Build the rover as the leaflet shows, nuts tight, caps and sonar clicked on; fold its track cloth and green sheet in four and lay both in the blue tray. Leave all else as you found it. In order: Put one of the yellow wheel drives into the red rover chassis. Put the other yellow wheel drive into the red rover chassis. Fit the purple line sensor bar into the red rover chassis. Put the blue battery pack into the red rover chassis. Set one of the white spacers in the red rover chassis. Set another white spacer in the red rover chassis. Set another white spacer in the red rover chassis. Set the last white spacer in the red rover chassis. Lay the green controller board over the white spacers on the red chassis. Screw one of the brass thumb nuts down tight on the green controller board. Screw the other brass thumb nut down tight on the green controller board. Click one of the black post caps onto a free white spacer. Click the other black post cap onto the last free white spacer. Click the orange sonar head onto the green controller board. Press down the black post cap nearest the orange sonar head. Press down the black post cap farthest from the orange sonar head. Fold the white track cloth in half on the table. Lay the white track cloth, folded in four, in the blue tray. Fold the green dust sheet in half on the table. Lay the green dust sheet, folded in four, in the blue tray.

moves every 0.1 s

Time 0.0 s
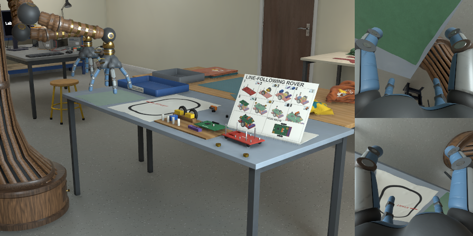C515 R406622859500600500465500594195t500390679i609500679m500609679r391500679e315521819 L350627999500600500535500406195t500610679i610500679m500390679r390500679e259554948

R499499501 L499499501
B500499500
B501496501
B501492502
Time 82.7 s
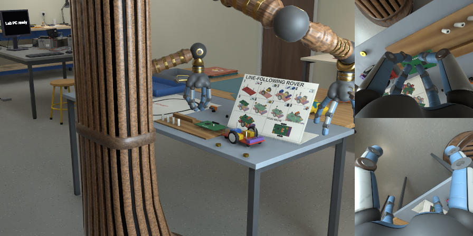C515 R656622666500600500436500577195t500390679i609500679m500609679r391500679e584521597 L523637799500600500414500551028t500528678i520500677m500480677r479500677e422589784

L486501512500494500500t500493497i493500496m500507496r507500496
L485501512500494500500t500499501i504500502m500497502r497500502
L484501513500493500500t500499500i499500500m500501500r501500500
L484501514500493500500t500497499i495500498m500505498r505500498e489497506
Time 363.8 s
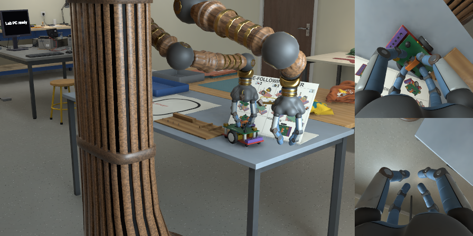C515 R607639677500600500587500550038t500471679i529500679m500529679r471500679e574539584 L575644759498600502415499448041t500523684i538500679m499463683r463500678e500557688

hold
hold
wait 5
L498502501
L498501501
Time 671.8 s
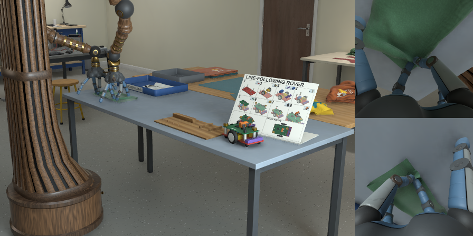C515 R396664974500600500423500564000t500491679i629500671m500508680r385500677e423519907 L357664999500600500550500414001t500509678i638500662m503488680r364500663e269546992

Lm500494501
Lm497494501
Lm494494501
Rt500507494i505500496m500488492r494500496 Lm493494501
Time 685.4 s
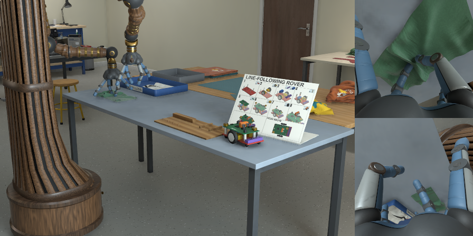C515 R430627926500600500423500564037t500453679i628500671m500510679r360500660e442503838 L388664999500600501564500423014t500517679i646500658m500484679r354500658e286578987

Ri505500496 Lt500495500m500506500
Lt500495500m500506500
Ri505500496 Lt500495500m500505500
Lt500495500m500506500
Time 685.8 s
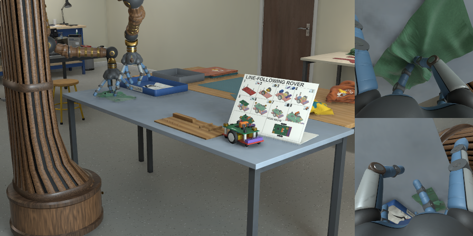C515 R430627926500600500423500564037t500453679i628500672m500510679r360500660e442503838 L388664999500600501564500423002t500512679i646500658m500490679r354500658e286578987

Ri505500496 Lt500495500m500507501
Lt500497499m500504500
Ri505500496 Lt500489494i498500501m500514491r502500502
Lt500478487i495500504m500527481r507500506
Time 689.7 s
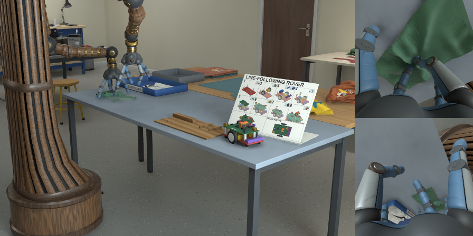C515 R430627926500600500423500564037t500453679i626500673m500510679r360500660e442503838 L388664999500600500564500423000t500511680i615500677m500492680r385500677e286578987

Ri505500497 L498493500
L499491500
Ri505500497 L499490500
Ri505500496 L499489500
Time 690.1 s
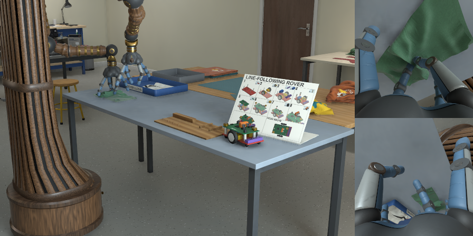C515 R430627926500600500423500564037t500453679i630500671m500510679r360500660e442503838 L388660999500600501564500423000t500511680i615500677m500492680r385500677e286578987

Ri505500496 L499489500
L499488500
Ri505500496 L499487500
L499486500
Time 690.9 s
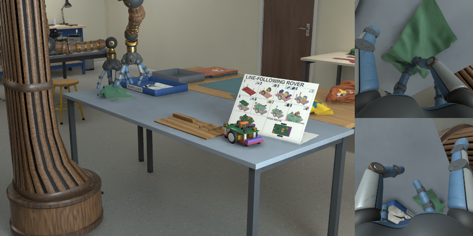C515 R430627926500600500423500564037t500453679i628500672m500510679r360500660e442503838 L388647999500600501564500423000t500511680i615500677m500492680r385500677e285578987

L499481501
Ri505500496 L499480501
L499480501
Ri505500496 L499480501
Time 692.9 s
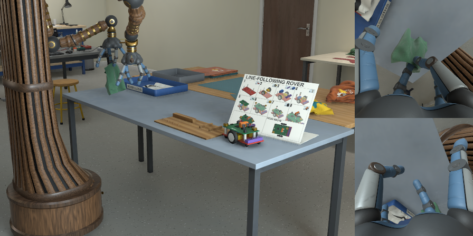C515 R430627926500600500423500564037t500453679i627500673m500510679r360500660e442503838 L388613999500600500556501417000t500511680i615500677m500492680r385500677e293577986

hold
Ri505500496
hold
hold
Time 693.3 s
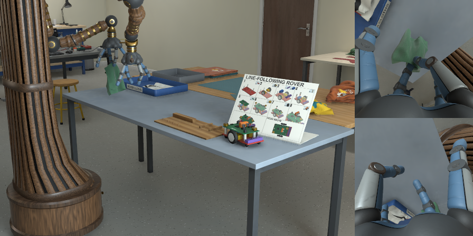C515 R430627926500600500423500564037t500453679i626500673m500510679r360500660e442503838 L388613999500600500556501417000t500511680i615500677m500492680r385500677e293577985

Ri505500497
hold
Ri505500496
Ri505500496
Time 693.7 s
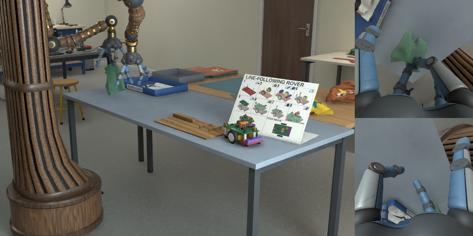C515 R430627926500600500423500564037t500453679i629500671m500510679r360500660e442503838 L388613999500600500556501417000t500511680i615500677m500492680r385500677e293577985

Ri505500496
Ri505500496
hold
hold
Ri505500496 L499498503501501499500
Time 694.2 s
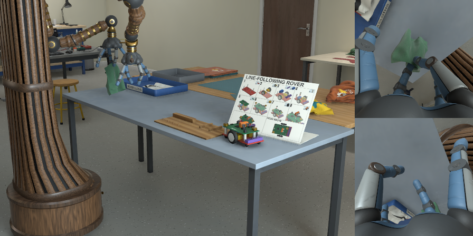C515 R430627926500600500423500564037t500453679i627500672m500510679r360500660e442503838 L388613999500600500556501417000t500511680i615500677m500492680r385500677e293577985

L499496505501503499500
Ri505500496 L500493508501505498500
L501492511502505498500
L502491513503506498500
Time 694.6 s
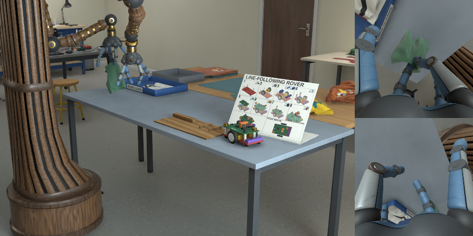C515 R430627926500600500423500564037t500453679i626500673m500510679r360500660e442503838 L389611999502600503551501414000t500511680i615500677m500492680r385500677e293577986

Ri505500497 L503490515503507498500
L504491516503507497500
Ri505500496 L504492517503508497500
Ri505500496 L504492518503508498500
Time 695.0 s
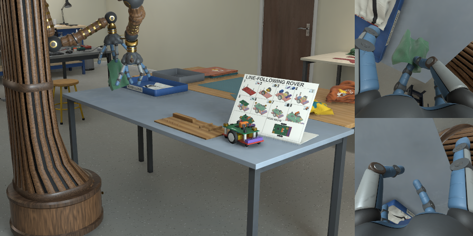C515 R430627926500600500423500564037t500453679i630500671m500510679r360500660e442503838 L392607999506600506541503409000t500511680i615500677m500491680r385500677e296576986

Ri505500496 L505492518503507497500
Ri505500496 L505493519503507497500
L505494520504508498500
L506495521504508498500e511498498
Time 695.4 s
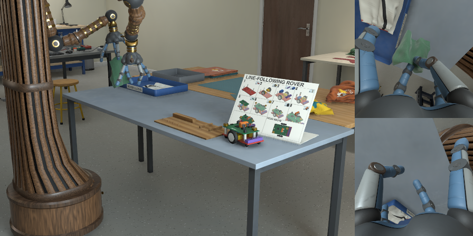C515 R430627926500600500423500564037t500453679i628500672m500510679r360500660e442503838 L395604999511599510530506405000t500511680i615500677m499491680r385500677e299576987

Ri505500496 L506496521503509499500
L507496522503511499500
Ri505500496 L508496526504511499500
L509496527504511500500
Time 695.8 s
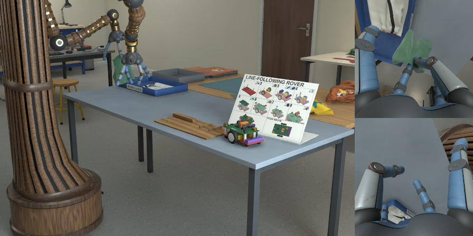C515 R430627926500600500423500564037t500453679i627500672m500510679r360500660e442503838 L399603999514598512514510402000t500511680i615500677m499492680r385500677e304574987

L509496527504511500500
Ri505500496 L510496528504510499500
L510496529504510499500
L511496529504511500500
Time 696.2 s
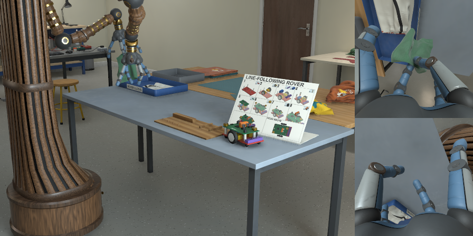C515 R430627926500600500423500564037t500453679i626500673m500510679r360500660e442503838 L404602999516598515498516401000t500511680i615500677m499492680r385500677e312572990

Ri505500497 L511497529504511500500
L511497528504511499500
Ri505500496 L511497528504511499500
Ri505500496 L511498527504510499500
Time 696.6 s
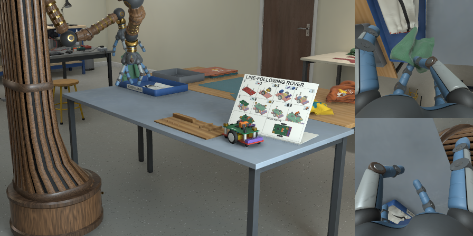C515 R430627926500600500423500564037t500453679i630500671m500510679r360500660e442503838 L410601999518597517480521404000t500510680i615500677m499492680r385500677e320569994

Ri505500496 L511498525503510500500
Ri505500496 L511498524503510500500
L511499523504510500500
L511500523504509500500
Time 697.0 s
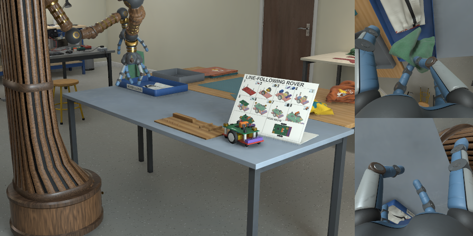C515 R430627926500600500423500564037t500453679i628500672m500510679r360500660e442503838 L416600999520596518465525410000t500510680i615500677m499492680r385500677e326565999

Ri505500496 L511500523503509500500
L511499523503509500500
Ri505500496 L511500522504508500500
L511501521504508500500
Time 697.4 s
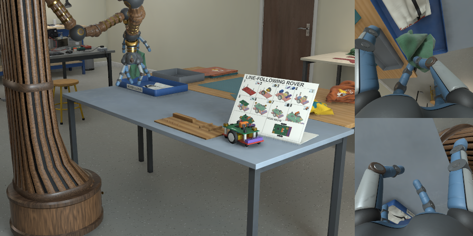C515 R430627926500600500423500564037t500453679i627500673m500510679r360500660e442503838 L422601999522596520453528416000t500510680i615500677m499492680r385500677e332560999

L511500521504509500500
Ri505500496 L511501520503509500500
L511501520503509500500
L510502519504508500500
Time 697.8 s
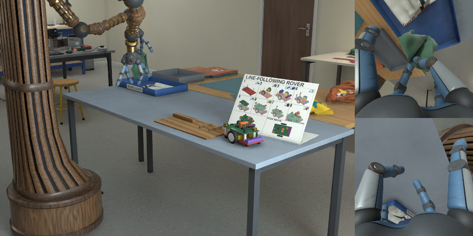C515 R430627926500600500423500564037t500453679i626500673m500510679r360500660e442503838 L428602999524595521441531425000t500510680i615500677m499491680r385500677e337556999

Ri505500497 L510502516504508500500
L510502515503508500500
Ri505500497 L511502514502507500500e512487510
Ri505500496 L510504512502504500500
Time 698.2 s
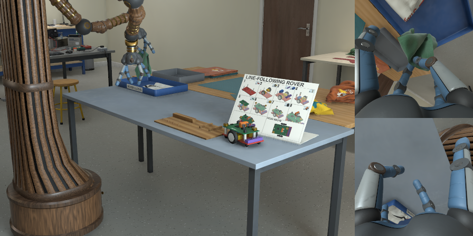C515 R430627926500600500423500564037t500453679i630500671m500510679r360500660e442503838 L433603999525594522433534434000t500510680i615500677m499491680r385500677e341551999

Ri505500496 L510505511501503500500
L509507511501502500500
Ri505500496 L508509510501502500500
L507509509501502500500
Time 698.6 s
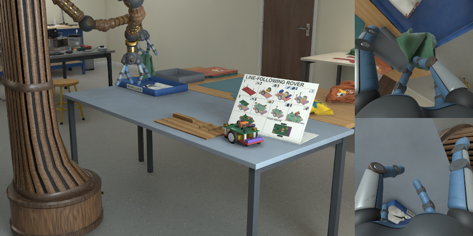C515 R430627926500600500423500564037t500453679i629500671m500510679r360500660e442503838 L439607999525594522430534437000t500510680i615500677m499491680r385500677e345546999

L506507507501502499500
Ri505500496 L504505505
L501504503500501500500
Ri505500496 L500502502
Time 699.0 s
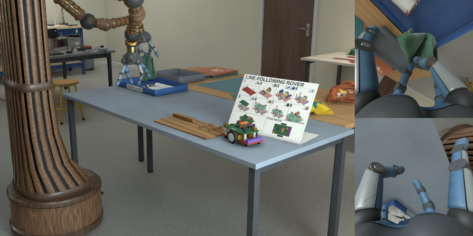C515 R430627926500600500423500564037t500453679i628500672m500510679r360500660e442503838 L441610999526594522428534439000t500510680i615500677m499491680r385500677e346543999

hold
Ri505500496
hold
Ri505500496
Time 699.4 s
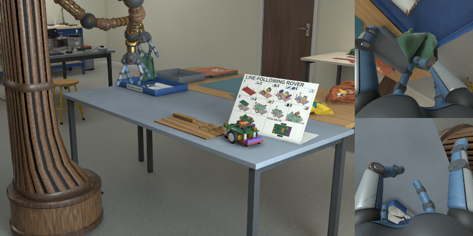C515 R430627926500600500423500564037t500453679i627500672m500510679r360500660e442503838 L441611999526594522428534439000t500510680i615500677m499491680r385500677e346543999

hold
Ri505500496
L497498500
hold
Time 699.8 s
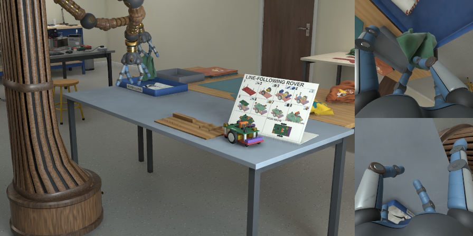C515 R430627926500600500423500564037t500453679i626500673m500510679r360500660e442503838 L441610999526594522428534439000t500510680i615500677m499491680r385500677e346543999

Ri505500497
hold
Ri505500496
Ri505500496
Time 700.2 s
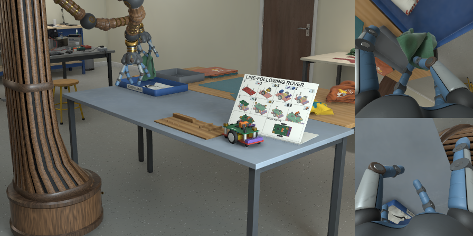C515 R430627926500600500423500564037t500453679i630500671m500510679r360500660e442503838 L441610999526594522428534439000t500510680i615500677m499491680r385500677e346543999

Ri505500496
Ri505500496
hold
hold
Ri505500496
hold
Ri505500496
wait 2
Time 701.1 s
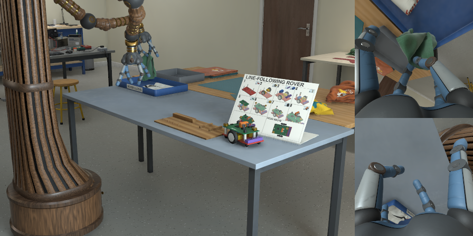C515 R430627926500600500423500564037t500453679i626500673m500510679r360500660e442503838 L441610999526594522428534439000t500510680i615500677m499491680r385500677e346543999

Ri505500496
hold
hold
Ri505500497
L500500500
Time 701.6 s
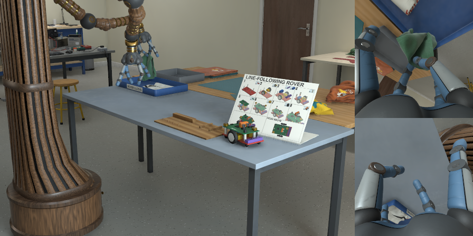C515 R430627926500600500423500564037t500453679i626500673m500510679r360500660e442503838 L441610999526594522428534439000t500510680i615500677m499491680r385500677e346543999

Ri505500496 L501501502
Ri505500496 L503502504
Ri505500496 L504504505
Ri505500496 L504506505
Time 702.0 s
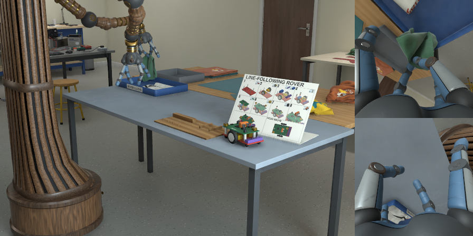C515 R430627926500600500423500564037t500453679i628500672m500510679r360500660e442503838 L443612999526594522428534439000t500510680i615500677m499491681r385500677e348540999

L503506504
L500507502
Ri505500496 L497509499500500500500
L495508498
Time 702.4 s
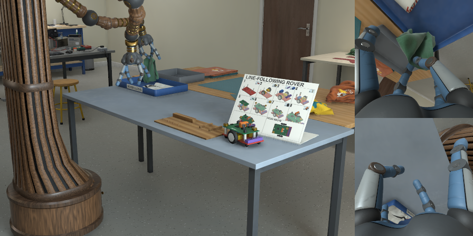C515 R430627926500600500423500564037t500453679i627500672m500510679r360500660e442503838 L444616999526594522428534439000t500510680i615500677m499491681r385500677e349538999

Ri505500496 L493509495499500501500
L491510494
L491510493499500501500
Ri505500496 L490510493499500501500
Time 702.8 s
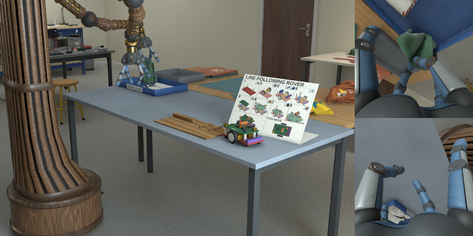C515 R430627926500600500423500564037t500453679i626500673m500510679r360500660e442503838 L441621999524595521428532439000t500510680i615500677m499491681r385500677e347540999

L490509493499500501500
L490510492499500501500
Ri505500497 L489511492499500501500
L488511492499500501500
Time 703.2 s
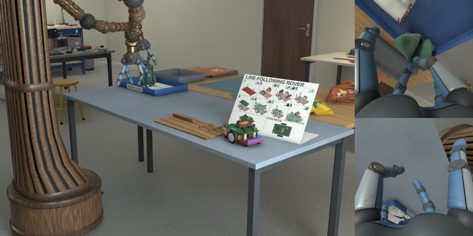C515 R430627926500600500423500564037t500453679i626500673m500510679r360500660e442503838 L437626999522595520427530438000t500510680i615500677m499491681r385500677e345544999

Ri505500497 L488511491499500501500
Ri505500496 L488510490498500502500
Ri505500496 L487511490
L487511490499500501500
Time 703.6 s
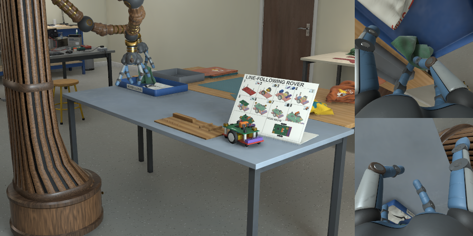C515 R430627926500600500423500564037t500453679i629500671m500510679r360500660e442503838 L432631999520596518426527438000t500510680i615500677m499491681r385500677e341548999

Ri505500496 L487511490499500501500
L487511490499500501500
L487511491499500501500
Ri505500496 L487511490499500502500
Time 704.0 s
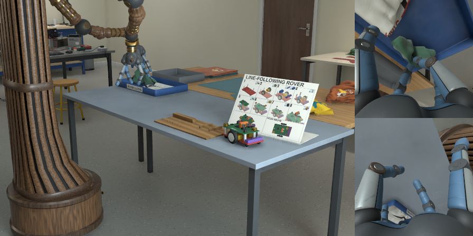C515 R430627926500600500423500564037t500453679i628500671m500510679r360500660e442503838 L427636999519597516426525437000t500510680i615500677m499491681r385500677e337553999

L487510490499500501500
Ri505500496 L487511490498500501500
L487511491
Ri505500496 L488511491499500501500
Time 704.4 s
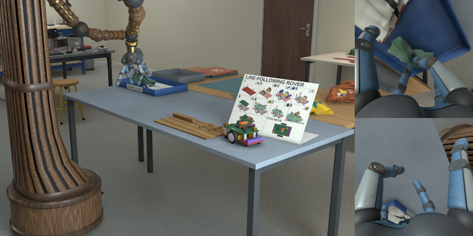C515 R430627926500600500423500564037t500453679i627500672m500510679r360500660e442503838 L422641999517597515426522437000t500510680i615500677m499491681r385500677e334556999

L487512490499500502500
Ri505500496 L487510490
L486511490499500501500
Ri505500496 L487511490498500501500
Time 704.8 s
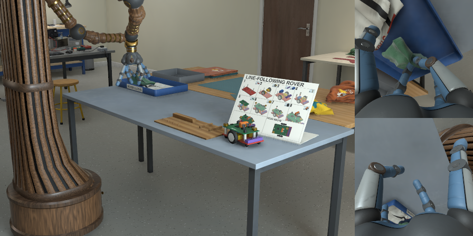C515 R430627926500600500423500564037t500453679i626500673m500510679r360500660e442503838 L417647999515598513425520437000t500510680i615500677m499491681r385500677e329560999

L488510491
L490508493499500501500
Ri505500497 L493505494
L495503496
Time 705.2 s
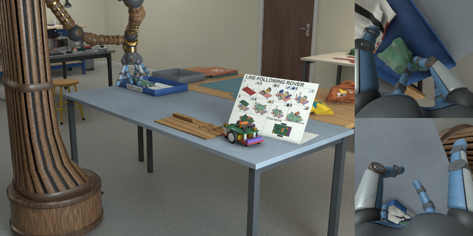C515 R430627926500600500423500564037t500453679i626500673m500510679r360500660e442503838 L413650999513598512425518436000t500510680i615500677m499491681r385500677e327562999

Ri505500496
Ri505500496
Ri505500496
Ri505500496
hold
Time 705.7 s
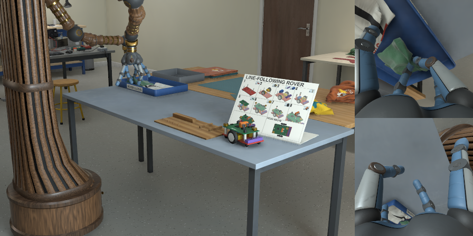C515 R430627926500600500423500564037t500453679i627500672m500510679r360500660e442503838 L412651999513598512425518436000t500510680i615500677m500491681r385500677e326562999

hold
Ri505500496
hold
Ri505500496
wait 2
Ri505500496
Li509500495r493500496
Li510500494r491500495
Ri505500497 Li511500494r491500495
